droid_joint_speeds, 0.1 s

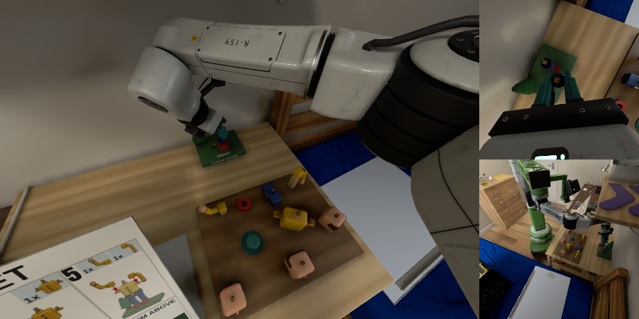R joints -9 95 -94 75 -115 92 98, 818 394 128, 50 -13 -85, -24 -97 1, 23. Torso joints 339. Base. Head 20 53. Camera 512 220 452, 57 20 -80, 34 -94 0

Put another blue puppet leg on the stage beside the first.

[-0.51, -0.11, -0.03, -0.96, -0.08, -0.07, -0.20, 0.87, 0.000, 0.000, 0.000, 0.00, 0.00, 0.00]
